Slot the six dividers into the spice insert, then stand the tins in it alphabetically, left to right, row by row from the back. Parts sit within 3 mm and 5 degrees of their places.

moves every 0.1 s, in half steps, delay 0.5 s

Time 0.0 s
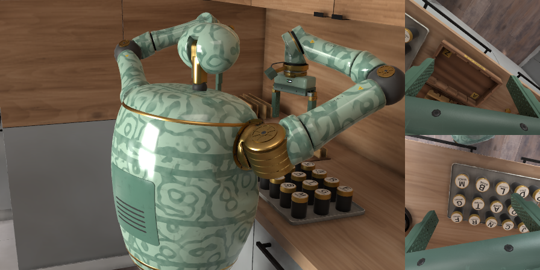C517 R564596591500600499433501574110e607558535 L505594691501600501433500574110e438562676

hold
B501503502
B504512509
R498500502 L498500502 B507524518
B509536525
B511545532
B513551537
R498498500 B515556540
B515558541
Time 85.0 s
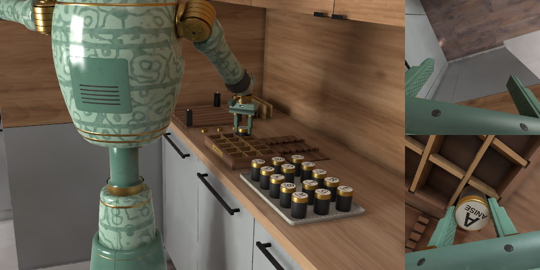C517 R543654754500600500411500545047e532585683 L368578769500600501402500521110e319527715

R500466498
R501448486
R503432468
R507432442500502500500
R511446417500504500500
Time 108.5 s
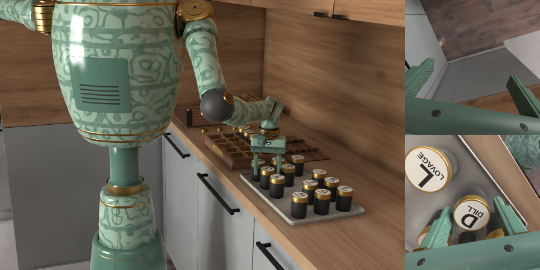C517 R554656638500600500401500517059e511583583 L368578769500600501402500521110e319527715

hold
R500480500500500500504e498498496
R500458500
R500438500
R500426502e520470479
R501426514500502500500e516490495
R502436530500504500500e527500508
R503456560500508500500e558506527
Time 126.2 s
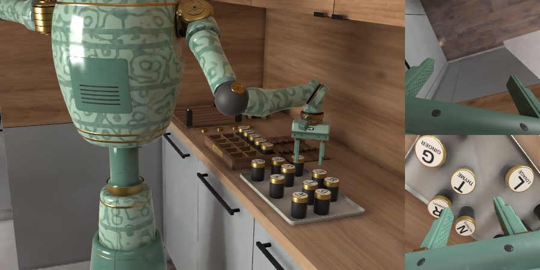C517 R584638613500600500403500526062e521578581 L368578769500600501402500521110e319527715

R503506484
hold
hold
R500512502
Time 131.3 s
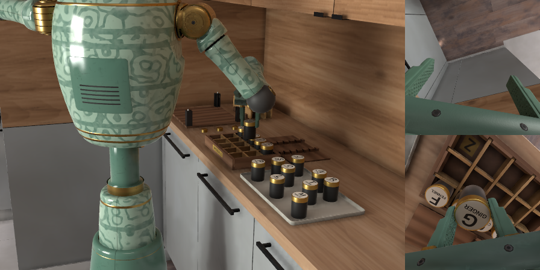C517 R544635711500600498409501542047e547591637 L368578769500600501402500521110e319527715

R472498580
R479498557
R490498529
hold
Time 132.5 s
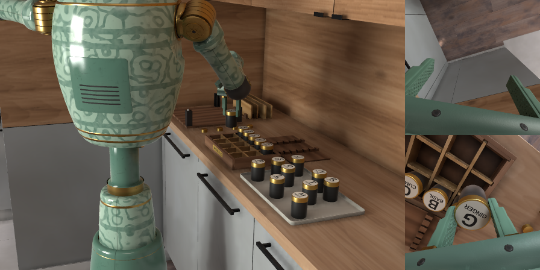C517 R530636749500600499411500545047e532590677 L368578769500600501402500521110e319527715

R500534498
R500520500
hold
hold
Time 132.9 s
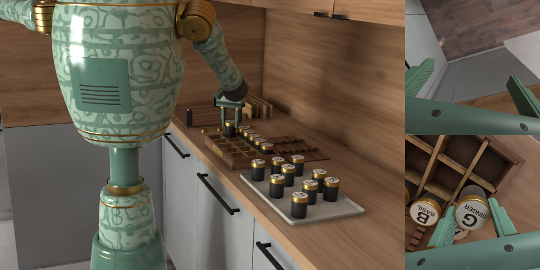C517 R529648749500600499411500546047e530591677 L368578769500600501402500521110e319527715

hold
R500500500
hold
hold
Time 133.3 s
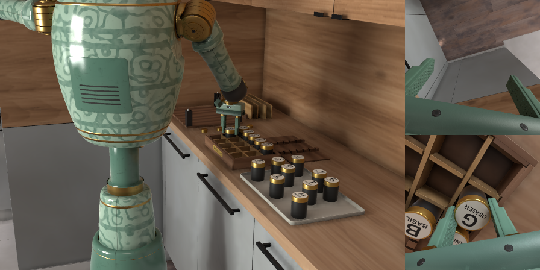C517 R529654749500600499411500546047e528592677 L368578769500600501402500521110e319527715

R500500500
hold
hold
hold
hold
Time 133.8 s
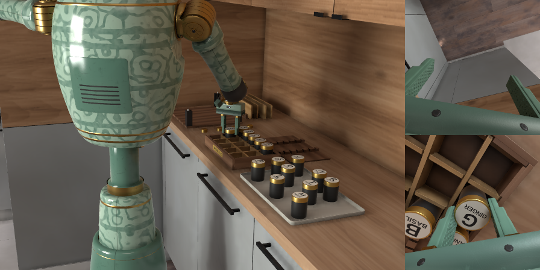C517 R529654749500600499411500546047e528592677 L368578769500600501402500521110e319527715

R500498498500500500515
hold
R500500500
R500490500
R498470498
R505450490502500500500
R514434477
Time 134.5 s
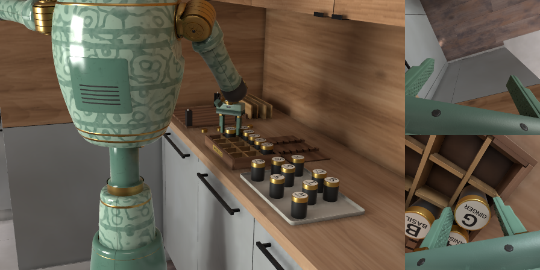C517 R529654749500600499411500545062e528592677 L368579769500600501402500521110e319527715

R528434456
R541448433
R552462420498502500500
R557474416
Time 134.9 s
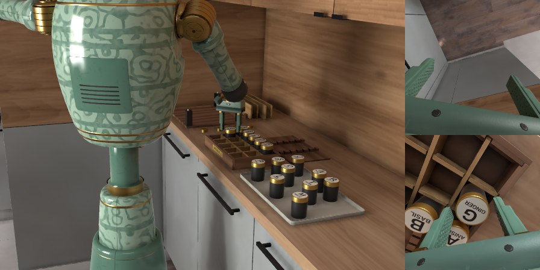C517 R529650749500600500411500545062e529592677 L368579770500600501402500521110e319527715

R557482414498502500500
R555486412
R555492410498502500500e535484414
R557498410498504500500e525484414
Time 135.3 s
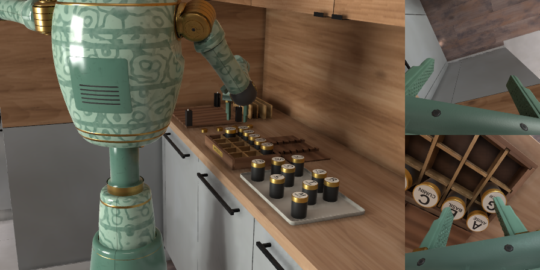C517 R537637738500600501411500546062e536593667 L368579770500600500402500521110e319527715

R557504412e517482417
R559510412e508482418
R557514412e500486424
R555516412498502500500e492490429
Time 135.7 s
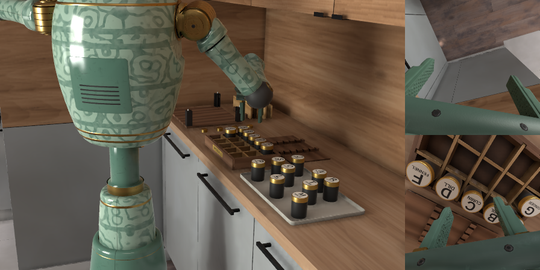C517 R549633719500600500412500547062e547590650 L368579769500600500402500521110e319527715

R553520416
R555526416500502500500
R555528416500504500500
R553530418e475502460
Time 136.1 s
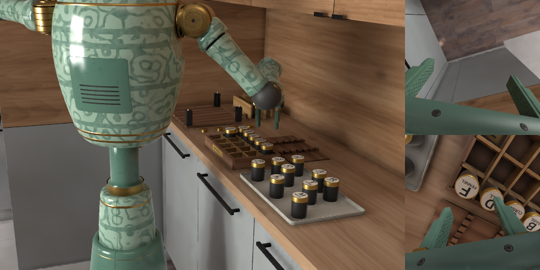C517 R563635700500600500413500548062e551587631 L368578769500600501402500521110e319527715

R544528429e478504470
R532522446e485502481
R520512470
R507504489
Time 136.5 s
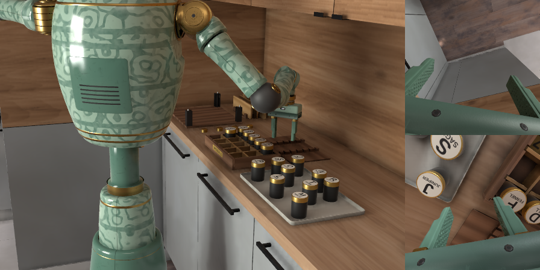C517 R576640681500600500413499550062e548585616 L368578769500600501402500521110e319527715

hold
hold
R500502500
R498514500500502500500
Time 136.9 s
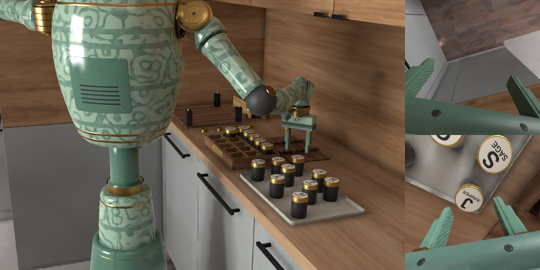C517 R585645667500600500414500551062e544585609 L368578769500600501402500521110e319527715

R496526500500504500500
R498532500
R500532500500502500500
R500530500
R500526500
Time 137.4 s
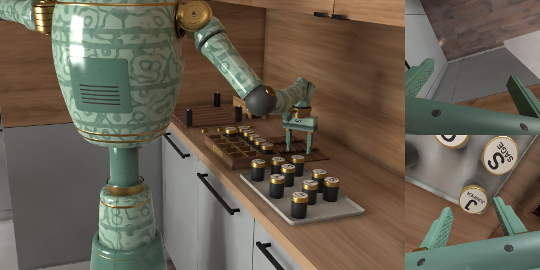C517 R585646667500600500414500551062e544585608 L368578769500600501402500521110e319527715

R500514500
hold
hold
R498500500500500500480
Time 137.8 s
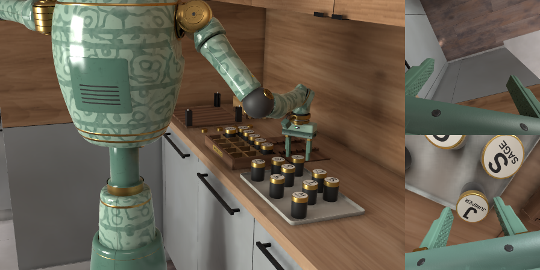C517 R585653667500600500415500553062e542588610 L368578769500600501402500521110e319527715

hold
R500498500
hold
hold
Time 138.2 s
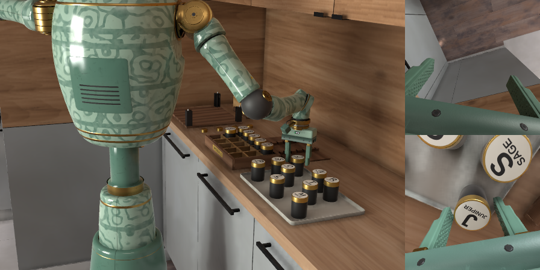C517 R585656667500600500415500553062e541589611 L368578769500600501402500521110e319527715

R500500498500500500493
hold
hold
R500498500500500500504
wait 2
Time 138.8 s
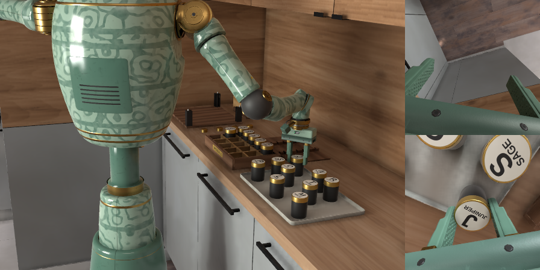C517 R585656667500600500415500553047e541589611 L368578769500600501402500521110e319527715

hold
R500498500
hold
R500498500
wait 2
R500476500
R500450500
R498430500e513480483
R496420504
R484424521
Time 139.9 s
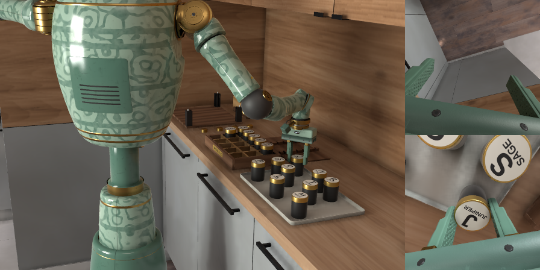C517 R585656667500600500415500553047e541589611 L368578769500600501402500521110e319527715

R471440542500498500500
R455464565
R441486582500496502500e528500546
R437498589e523508560
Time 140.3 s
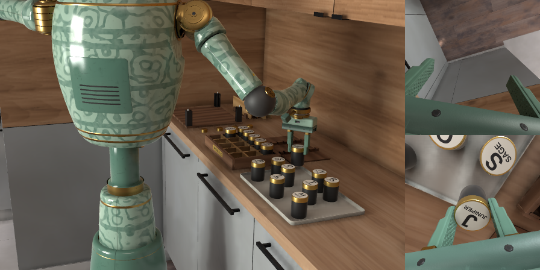C517 R585644667500600500415500553047e543586608 L368578769500600501402500521110e319527715

R437500591500498500500e517512566
R437502589502496500500e510516571
R437502589e502520576
R437502589502498502500e494524582
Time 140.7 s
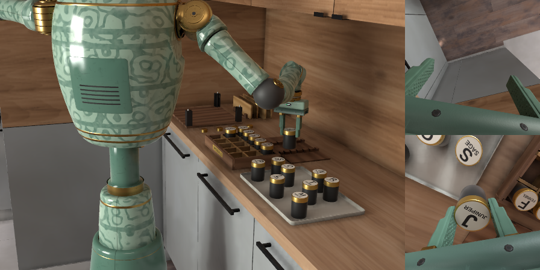C517 R577633678501600500415501552047e550580609 L368578769500600501402500521110e319527715

R437502591502496502500e485526585
R435504591502496500500e477528588
R437502591e471524590
R437502589502498500500e465520590
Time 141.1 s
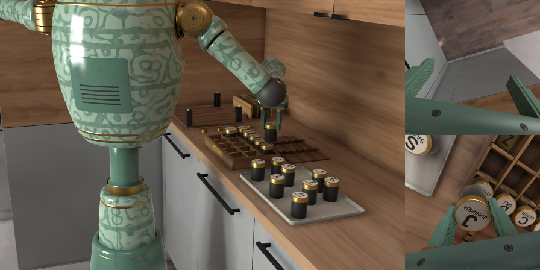C517 R562634697501600499413501549047e553583624 L368578769500600501402500521110e319527715

R439502585502496500500e459514585
R450500568e462510569
R464500549
R480500524
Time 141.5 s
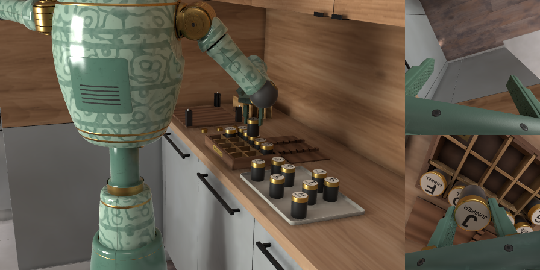C517 R547635717500600499412501547047e550588643 L368579769500600501402500521110e319527715

hold
hold
hold
hold
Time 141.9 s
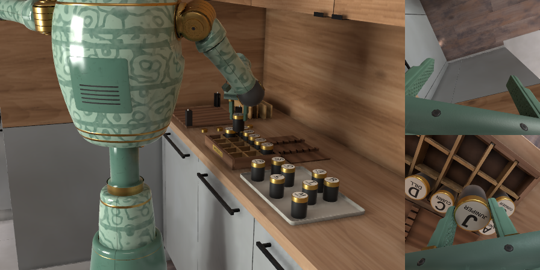C517 R535635734501600499411501546047e542591661 L368579770500600501402500521110e319527715

hold
R500500500
hold
hold
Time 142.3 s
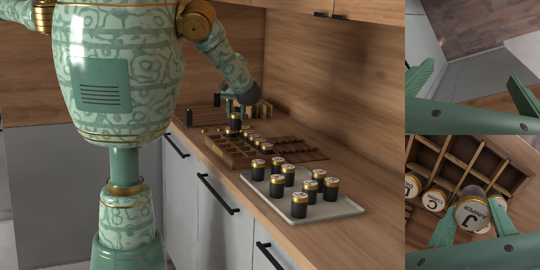C517 R534635735500600500411500546047e540592664 L368578769500600501402500521110e319527715

R498520498
R498540498
R500552498
R500558498500500500500
R500558498
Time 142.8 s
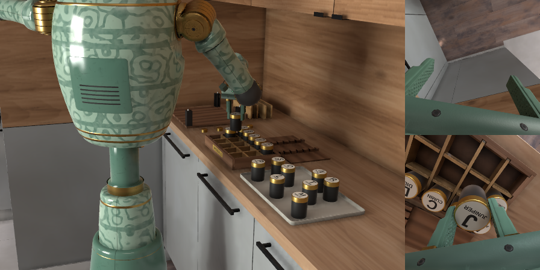C517 R534635735500600500411500546047e540592664 L368578769500600501402500521110e319527715

R500550498
R500536498
R498520500
hold
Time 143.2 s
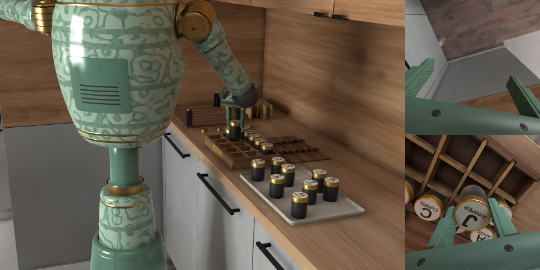C517 R534645735500600499411501546047e538593663 L368578769500600501402500521110e319527715

R500502498
hold
hold
R500500500
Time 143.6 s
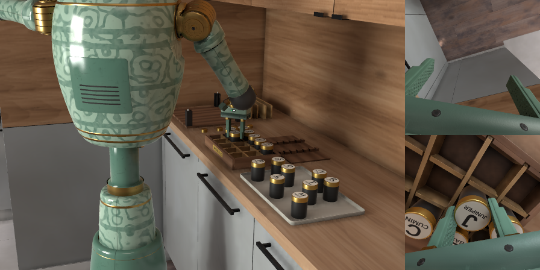C517 R534655735500600499411501546047e535595663 L368578769500600501402500521110e319527715

hold
hold
hold
hold
hold
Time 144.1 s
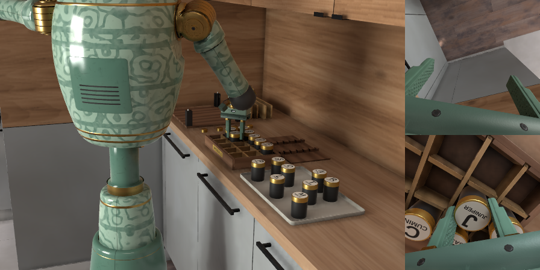C517 R533655735500600500411500546047e535595663 L368579769500600501402500521110e319527715

hold
hold
R500500500500500500515
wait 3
R500494498
R500474498
R500454494
R504436478
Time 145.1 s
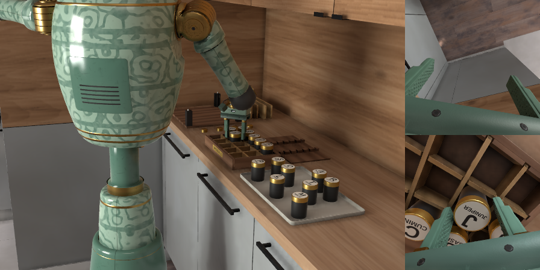C517 R533655735500600499411500546062e535595663 L368578769500600501402500521110e319527715

R509430457
R514442429
R519456407
R520466395
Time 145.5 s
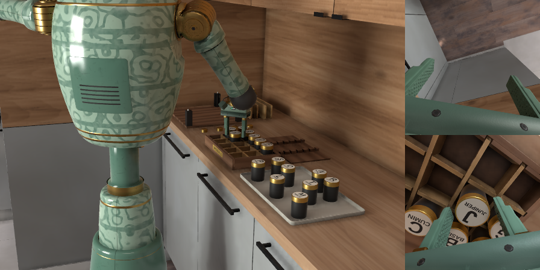C517 R533651735500600500411500546062e535595663 L368579769500600501402500521110e319527715

R520474393e540468399
R520482393498498502500e528466396
R521488391e518462393
R521492391e505462390
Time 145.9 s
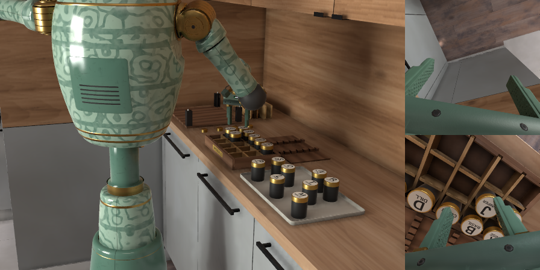C517 R536638723501600500411500546062e542593654 L368579770500600500402500521110e319527715

R521498389e489466391
R521504391e468474391
R521506391e448480396
R521510391e432482400
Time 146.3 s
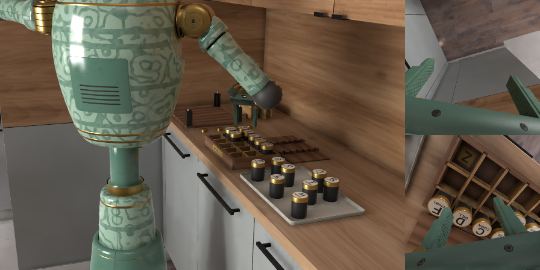C517 R541632700500600501411500545062e552586632 L368579769500600500402500521110e319527715

R521516391e423484410
R523520389e416484419
R525522392498498500500e409488433
R525524392e391510455
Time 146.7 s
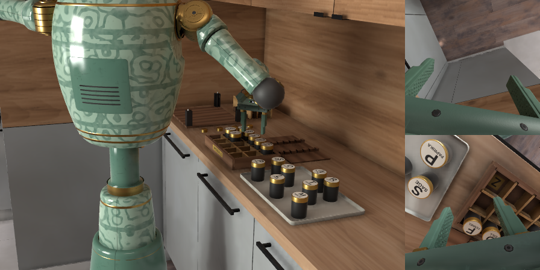C517 R547632677499600501411499545062e549579607 L368578769500600501402500521110e319527715

R523528391e383528477
R520532393e392532493
R518532401e416520501
R514528419e448506500
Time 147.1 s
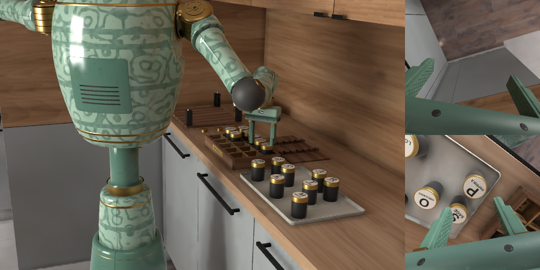C517 R552635653499600500411499545062e533576586 L368578769500600501402500521110e319527715

R511520443
R506510470
hold
hold
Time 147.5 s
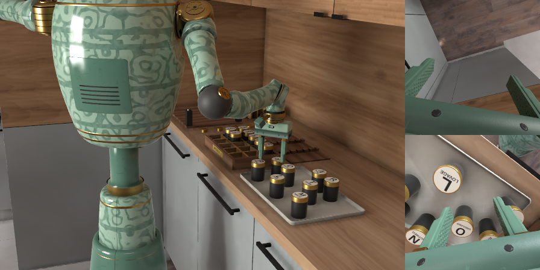C517 R558642630499600501411499545062e509580579 L368578769500600501402500521110e319527715

hold
hold
R502514500500502500500
R504528500
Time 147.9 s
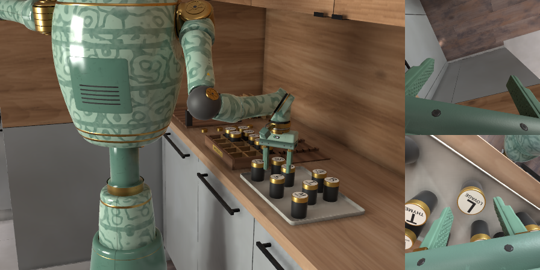C517 R560645620500600500410500545062e502580579 L368578769500600501402500521110e319527715

R502534500500502500500
R502534500
R500530500
R500524500
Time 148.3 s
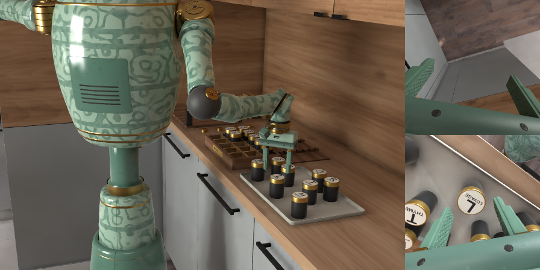C517 R560646620500600500411500545062e502580579 L368578769500600501402500521110e319527715

R500514498
hold
hold
R500500500498500500480
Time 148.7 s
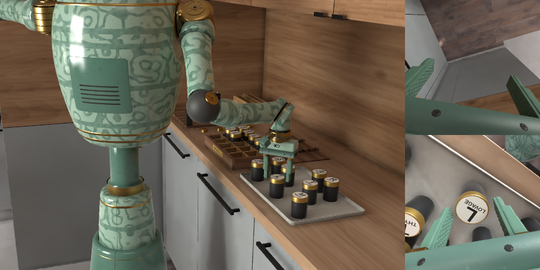C517 R560653620500600500411500546062e502583581 L368578769500600501402500521110e319527715

R500500500
hold
hold
hold
R500498500500500500493
